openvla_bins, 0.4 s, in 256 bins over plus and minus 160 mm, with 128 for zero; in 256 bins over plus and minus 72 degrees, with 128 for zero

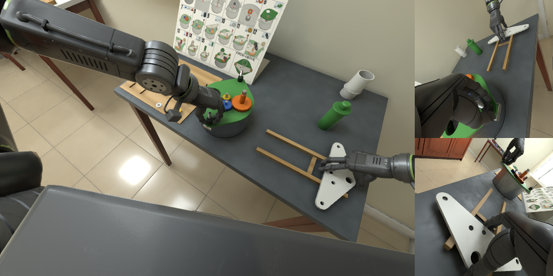R 381 108 475, 0 50 87, -84 -47 27, 81, tips 12 -11 103, 20 90 104, 6 89 105, -8 34 55, -18 33 50. L 6 -51 463, -1 49 87, -97 22 -13, 16, tips 12 -25 104, 20 -53 106, 5 -55 105, -8 -36 47, -18 -35 42. Base. Head 10 60. Camera 487, 0 -50 -87

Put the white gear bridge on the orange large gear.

128 128 128 128 128 128 239 127 133 129 128 121 129 128 124 128 128 128 128 128 128 128 128 128 128 128 128 128 98 128 133 128 128 123 128 128 124 128 128 129 134 128 130 133 128 128 128 128 128
